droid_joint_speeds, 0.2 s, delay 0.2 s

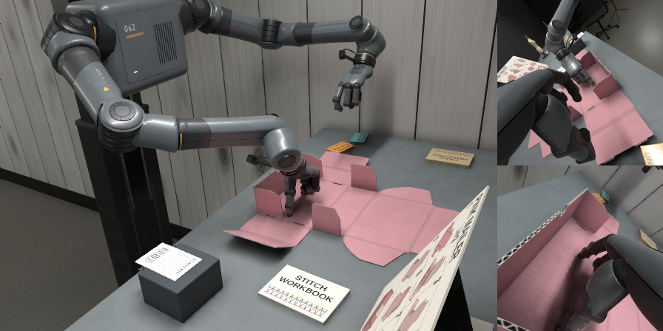R joints 51 27 -64 76 87 -52 -49, 547 36 14, 0 2 -100, -4 100 2, 73, tips 17 -16 120, 29 104 124, 6 44 75, -13 40 67. L joints 28 62 -19 83 111 -86 -76, 541 331 165, 1 -17 -99, -3 99 -17, 27, tips 17 -17 108, 27 -76 109, 6 -44 75, -13 -40 67. Torso joints 693. Base. Camera 1089 -874 627, -55 72 -43, 81 58 -8

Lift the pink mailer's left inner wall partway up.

[0.00, 0.00, 0.00, -0.01, 0.00, 0.00, 0.00, 0.40, 0.000, 0.000, 0.000, 0.000, 0.000, 0.000, 0.000, 0.000, 0.000, 0.000, 0.000, 0.000, -0.01, -0.09, -0.04, -0.14, -0.05, 0.02, -0.13, 0.72, 0.000, 0.000, 0.000, 0.000, 0.000, 0.000, 0.000, 0.000, 0.000, 0.000, 0.000, 0.000, 0.000, 0.000, 0.000, 0.00]
